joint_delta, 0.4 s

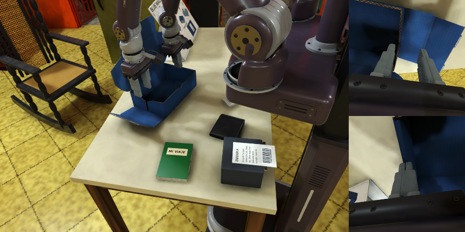R joints -16 58 3 99 -23 26 39, 461 -112 89, 0 -18 -98, 3 98 -18, 0. L joints -5 37 22 98 6 22 -2, 449 146 136, 2 -4 -100, 3 100 -4, 44. Torso joints 775. Base. Camera -72 679 634, 45 -60 -66, -85 -52 -11

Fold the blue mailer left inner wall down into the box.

R501507503496496494504505 L704491520476658569156511 B500500500
